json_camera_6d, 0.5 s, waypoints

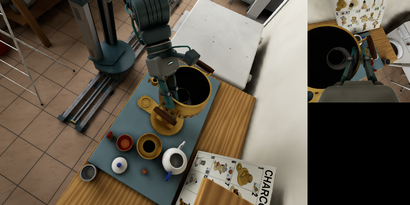R 51 -3 436, 26 88 40, -71 45 -54, 8. Camera 718, 11 -39 -91
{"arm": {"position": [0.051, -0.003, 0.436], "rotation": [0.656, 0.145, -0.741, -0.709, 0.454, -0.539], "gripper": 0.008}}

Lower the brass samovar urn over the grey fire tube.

{"arm": {"position": [0.043, 0.028, 0.514], "rotation": [0.647, 0.154, -0.747, -0.714, 0.466, -0.523], "gripper": 0.000}}
